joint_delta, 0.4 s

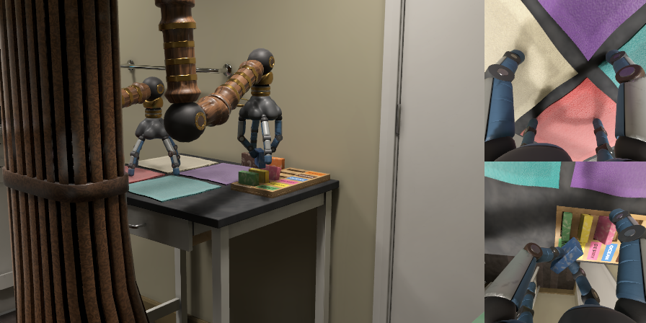R joints -39 -9 31 123 5 -115 49, 450 -218 948, -1 0 -100, 77 -63 -1, 16, tips 0 -18 177, 115 0 177, 0 18 178, -116 0 176. L joints 6 -14 -3 113 -1 -100 87, 428 252 843, 0 0 -100, 0 -100 0, 195, tips 0 110 179, 110 0 179, 0 -110 179, -110 0 179. Torso joints 565. Base. Camera -1085 -1469 1327, 74 64 -20, 65 -76 0

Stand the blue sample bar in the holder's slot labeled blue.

R352511637478514501474485t500514492i500500500m500480487r500500500 L500500500499500501500500
